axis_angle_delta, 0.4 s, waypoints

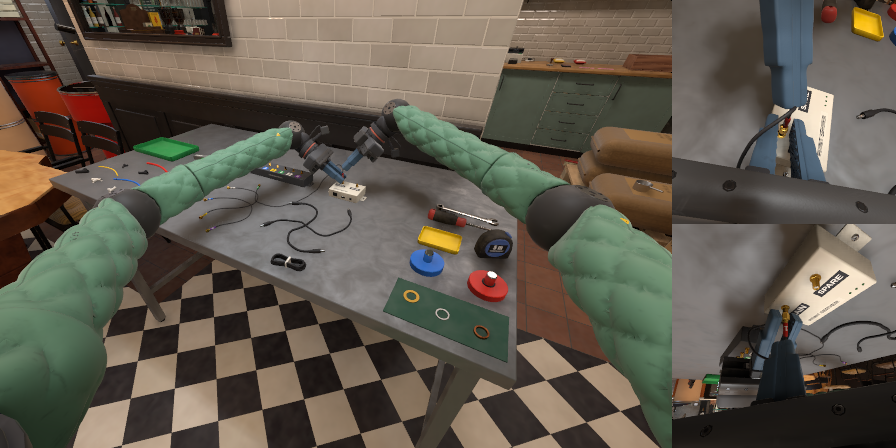R 952 227 88, -21 64 -74, -87 -46 -15, 0. L 947 243 47, -7 -82 -57, -100 8 0, 13. Camera 150 29 465, 77 23 -59, 28 -96 0

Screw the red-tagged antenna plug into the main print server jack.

right position: 0.1 0.0 0.0; rotation: -0.82 -0.53 0.21 0.1
left position: 0.0 0.0 -0.2; rotation: 0.00 0.01 1.00 7.1; gripper: 1.8
